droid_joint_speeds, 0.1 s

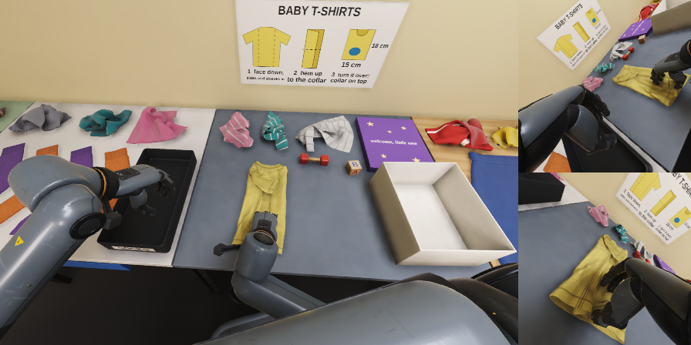R joints -15 17 -53 116 -41 -84 76, 371 -85 22, 5 -3 -100, 91 -42 6, 46, tips 17 16 123, 26 78 125, 6 78 125, -15 79 121. L joints 5 51 -19 142 48 -76 12, 439 146 201, 0 -1 -100, -74 67 0, 36, tips 16 -20 124, 26 -72 125, 6 -73 125, -15 -73 121. Torso joints 696. Base. Head -14 53. Camera 122 -18 663, 59 -15 -79, -25 -97 0

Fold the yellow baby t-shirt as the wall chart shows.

[0.00, 0.00, 0.00, 0.00, 0.00, 0.00, 0.00, 0.53, 0.000, 0.000, 0.000, 0.000, 0.000, 0.000, 0.000, 0.000, 0.000, 0.000, 0.000, 0.000, 0.00, 0.00, 0.00, 0.00, 0.00, 0.00, 0.00, 0.63, 0.000, 0.000, 0.000, 0.000, 0.000, 0.000, 0.000, 0.000, 0.000, 0.000, 0.000, 0.000, 0.000, 0.000, 0.000, 0.00, 0.00, 0.00]
